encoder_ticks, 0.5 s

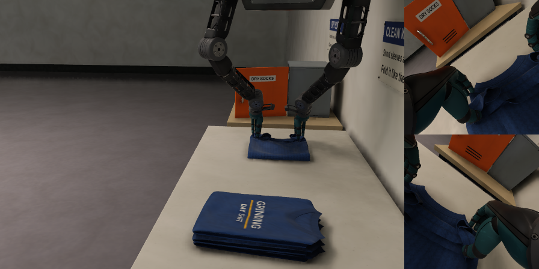R joints 2 -2 -49 51 -36 -27 56, 336 30 840, -3 -2 -100, 93 36 -3, 44, tips 15 18 124, 21 76 125, 4 76 125, -13 77 122. L joints -22 13 -25 76 -46 -34 83, 269 217 844, -3 -1 -100, -94 -35 3, 43, tips 15 -18 125, 21 -76 125, 4 -76 125, -12 -76 121. Torso joints 721. Base. Camera -1634 -548 1419, 83 48 -27, 50 -87 0
2075,2028,1493,2625,1638,1745,2688,44,15,18,124,21,76,125,4,76,125,-13,77,122,1793,2191,1769,2915,1526,1656,2993,43,15,-18,125,21,-76,125,4,-76,125,-12,-76,121,721,0,0,2048

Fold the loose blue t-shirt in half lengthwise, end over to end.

2076,2033,1478,2620,1576,1761,2762,49,15,16,124,21,78,125,4,78,125,-13,79,122,1790,2181,1776,2905,1466,1666,3035,48,15,-16,125,21,-78,125,4,-78,125,-12,-79,121,721,0,0,2048
